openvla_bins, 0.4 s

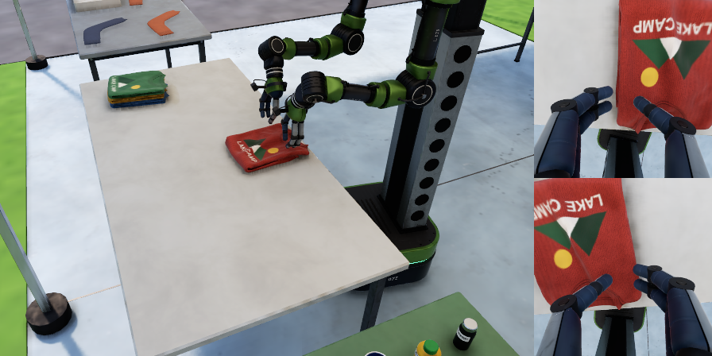R 5 -223 1614, -17 82 55, -39 -57 73, 28, tips 0 -23 146, 12 22 147, -12 22 146. L 72 -126 1491, -17 82 55, -39 -57 72, 29, tips 0 23 145, 12 -22 147, -12 -22 146. Base. Camera 912, 0 -78 -62

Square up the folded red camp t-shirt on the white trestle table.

151 126 142 135 140 113 58 128 128 128 128 128 128 128 128 128 152 127 140 136 139 114 57 128 128 128 128 128 128 128 128 128 128 128 128
